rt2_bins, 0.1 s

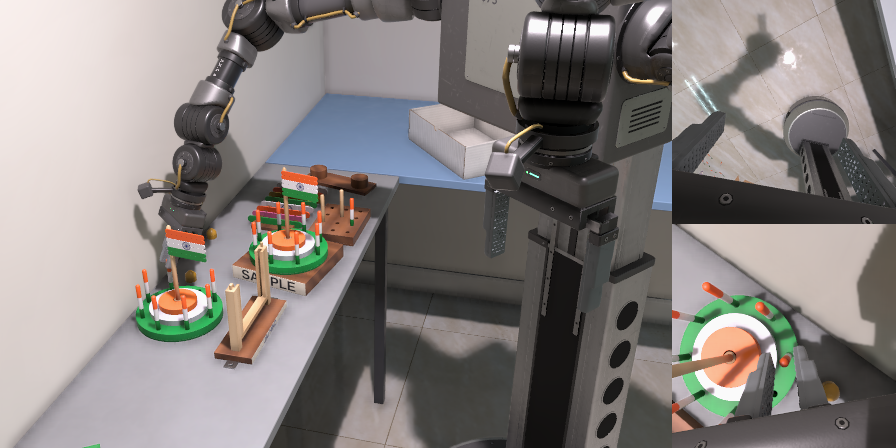R 533 -510 92, 40 -1 -92, -3 -100 0, 20. L 495 394 505, 0 0 -100, 0 -100 0, 110. Base. Camera 1019 827 908, -49 -73 -47, -83 56 -2

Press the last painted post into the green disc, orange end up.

0 123 126 141 127 129 130 208 128 128 128 128 128 128 0 128 128 128
